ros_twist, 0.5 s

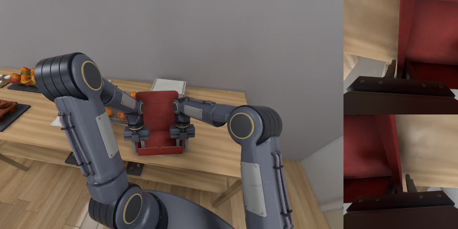R 381 114 892, -37 -17 -91, 42 -91 0, 26. L 292 303 891, -37 -17 -92, 42 -91 0, 26. Base. Camera 46 32 1527, 61 25 -75, 38 -93 0

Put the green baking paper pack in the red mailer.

right_twist: {linear: {x: -0.002, y: -0.003, z: 0.134}, angular: {x: 0.17, y: -0.36, z: 0.00}}
right_gripper: {position: 0.026}
left_twist: {linear: {x: -0.004, y: 0.002, z: 0.149}, angular: {x: 0.19, y: -0.43, z: 0.00}}
left_gripper: {position: 0.026}
cmd_vel: {linear: {x: 0.000, y: 0.000}, angular: {z: 0.000}}
